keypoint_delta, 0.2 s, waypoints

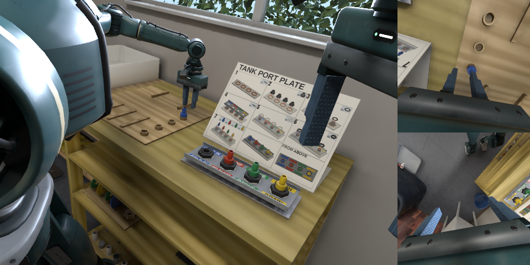R 148 117 193, 0 100 0, -21 0 98, 110. L 17 394 984, 0 100 0, -81 0 59, 30. Base. Camera 1341, 6 46 88, 99 -13 0

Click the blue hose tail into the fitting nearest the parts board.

R500500500 L490503523499500501499500501 B500500500
